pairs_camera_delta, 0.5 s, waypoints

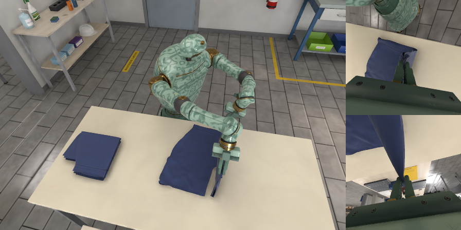R 217 250 903, -11 95 29, 97 17 -19, 8. L 327 26 1236, -30 56 77, 92 39 8, 4. Base. Camera 1106, -3 -66 -75

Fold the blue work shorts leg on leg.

R: position x=-16 y=+6 z=+14 rotation rx=+0.4 ry=+0.2 rz=-0.1 grip=-4 | L: position x=-9 y=+2 z=+7 rotation rx=-0.8 ry=+1.7 rz=-1.4 grip=-2 | base forward=+0 left=+0 turn_left=+0.0
